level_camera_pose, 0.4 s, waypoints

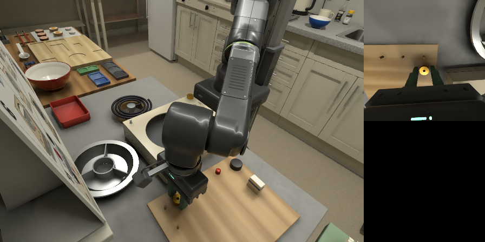R 26 462 264, 0 100 0, -64 0 77, 31. Base. Camera 1345, 5 65 76, 100 -8 0
R506615316500600500436500577031 B500500500

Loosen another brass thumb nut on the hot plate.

R506596318500600500451500587031
